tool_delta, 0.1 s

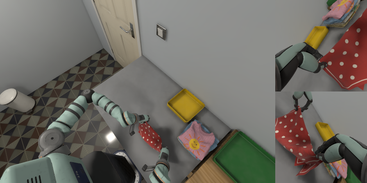R 57 842 43, 4 100 9, 41 -9 91, 0, tips 12 37 103, 18 43 105, 4 44 104. L -43 871 234, 3 100 2, -92 4 -38, 0, tips 14 -35 103, 16 -47 105, 4 -44 104. Base. Camera 983, -10 88 47, 99 11 0

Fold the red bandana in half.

R512511486500499509500t504522488i498485492m500493496 L487493480500500505500t503478489i500518492m500506497
